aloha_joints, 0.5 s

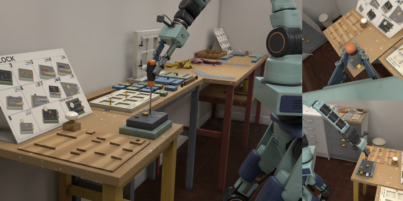R joints 61 15 44 127 46 30 -99, 499 -24 221, 47 39 -79, 65 -76 1, 32. Torso joints 387. Base. Camera 514 1278 429, -1 -97 -25, -100 0 4
[1.066, 0.266, 0.763, 2.215, 0.811, 0.527, -1.727, 0.23, 0.387, 0.000, 0.000, 0.000]

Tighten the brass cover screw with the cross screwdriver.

[1.060, 0.230, 0.795, 2.286, 0.931, 0.398, -1.698, 0.16, 0.386, 0.000, 0.000, 0.000]
